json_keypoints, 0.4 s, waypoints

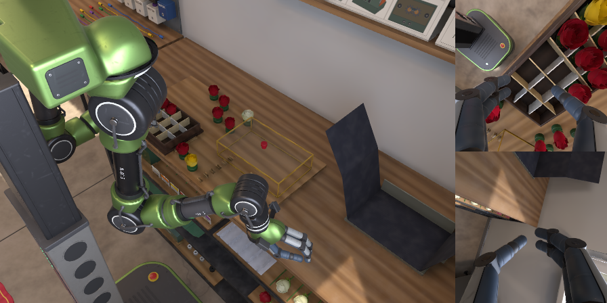R 280 -537 247, 42 -66 -62, 33 -52 79, 13, tips 0 -15 146, 12 14 146, -12 14 147. L 403 283 117, 0 1 -100, 76 65 1, 65, tips 0 42 145, 12 -41 146, -12 -41 146. Base. Camera -203 -835 1164, 46 53 -71, 74 -68 -3
{"right": {"points": [229.2, -457.0, 320.8, 274.6, -528.2, 233.9, 285.3, -545.1, 259.5], "thumb": [0.0, -15.4, 145.7], "index": [11.5, 14.5, 146.3], "middle": [-11.5, 13.9, 146.7]}, "left": {"points": [403.4, 281.4, 237.4, 435.5, 310.6, 117.7, 370.7, 254.9, 117.2], "thumb": [0.0, 41.7, 144.8], "index": [11.5, -41.1, 146.4], "middle": [-11.5, -40.5, 146.3]}, "base": [0.0, 0.0, 0.000]}

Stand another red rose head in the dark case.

{"right": {"points": [229.5, -457.2, 320.7, 274.9, -528.4, 233.9, 285.7, -545.2, 259.3], "thumb": [0.0, -15.1, 145.8], "index": [11.5, 14.2, 146.3], "middle": [-11.5, 13.8, 146.8]}, "left": {"points": [408.9, 130.0, 222.1, 444.6, 154.0, 102.1, 373.5, 106.2, 102.0], "thumb": [0.0, 41.9, 144.8], "index": [11.5, -41.0, 146.0], "middle": [-11.5, -40.9, 146.3]}, "base": [0.0, -0.1, 0.000]}
